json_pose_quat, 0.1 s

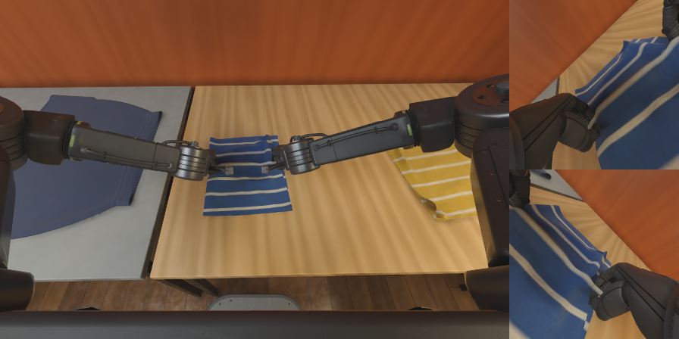R 513 -76 793, 1 1 -100, 99 13 1, 0, tips 15 44 96, 18 55 104, 3 55 103, -10 57 102, -23 58 92. L 497 126 792, 0 -1 -100, -100 -5 0, 0, tips 15 -42 97, 17 -54 104, 3 -55 103, -11 -56 103, -23 -58 92. Base. Head 0 54. Camera 126 0 1327, 58 0 -81, 0 -100 0
{"right": {"position": [0.513, -0.076, 0.793], "rotation": [0.000, 0.658, 0.753, 0.005], "gripper": 0.000, "thumb": [0.015, 0.044, 0.096], "index": [0.018, 0.055, 0.104], "middle": [0.003, 0.055, 0.103], "ring": [-0.010, 0.057, 0.102], "little": [-0.023, 0.058, 0.092]}, "left": {"position": [0.497, 0.126, 0.792], "rotation": [0.003, 0.724, -0.689, 0.004], "gripper": 0.000, "thumb": [0.015, -0.042, 0.097], "index": [0.017, -0.054, 0.104], "middle": [0.003, -0.055, 0.103], "ring": [-0.011, -0.056, 0.103], "little": [-0.023, -0.058, 0.092]}, "base": [0.000, 0.000, 0.000], "head": [-0.001, 0.950]}

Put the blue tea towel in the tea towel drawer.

{"right": {"position": [0.508, -0.077, 0.789], "rotation": [-0.001, 0.659, 0.753, 0.002], "gripper": 0.023, "thumb": [0.013, 0.021, 0.104], "index": [0.018, 0.059, 0.105], "middle": [0.003, 0.060, 0.105], "ring": [-0.010, 0.060, 0.102], "little": [-0.023, 0.062, 0.092]}, "left": {"position": [0.493, 0.126, 0.788], "rotation": [0.005, 0.725, -0.689, 0.002], "gripper": 0.023, "thumb": [0.013, -0.021, 0.104], "index": [0.018, -0.059, 0.105], "middle": [0.003, -0.059, 0.105], "ring": [-0.011, -0.060, 0.103], "little": [-0.023, -0.061, 0.092]}, "head": [-0.002, 0.949]}
